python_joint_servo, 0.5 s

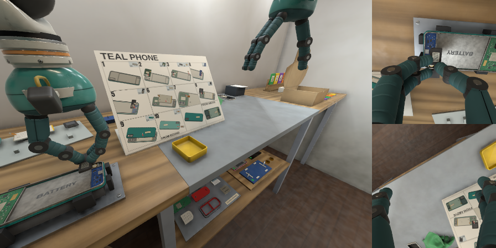R joints 98 71 -68 90 -79 97 132, 510 -282 232, 0 0 -100, 0 100 0, 126, tips 0 -75 146, 12 74 147, -12 74 147. L joints 80 58 -66 117 83 -89 12, 405 150 80, 1 0 -100, -45 89 0, 2, tips 0 10 144, 12 -9 146, -12 -9 146. Torso joints 467. Base. Camera 199 -12 228, 90 -12 -43, -13 -99 0
right.servo_j([1.708, 1.240, -1.193, 1.576, -1.386, 1.700, 2.307])
right.gripper.move(0.126)
right.move_thumb(0.000, -0.075, 0.146)
right.move_index(0.012, 0.074, 0.147)
right.move_middle(-0.012, 0.074, 0.147)
left.servo_j([1.396, 1.016, -1.153, 2.049, 1.449, -1.556, 0.218])
left.gripper.move(0.002)
left.move_thumb(0.000, 0.010, 0.144)
left.move_index(0.012, -0.009, 0.146)
left.move_middle(-0.012, -0.009, 0.146)
torso.move(0.467)
base.move(0.000, 0.000, 0.000)

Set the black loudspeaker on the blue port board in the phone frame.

left.servo_j([1.376, 0.966, -1.179, 2.063, 1.405, -1.545, 0.255])
left.gripper.move(0.000)
left.move_thumb(0.000, 0.007, 0.143)
left.move_index(0.012, -0.008, 0.145)
left.move_middle(-0.012, -0.008, 0.145)
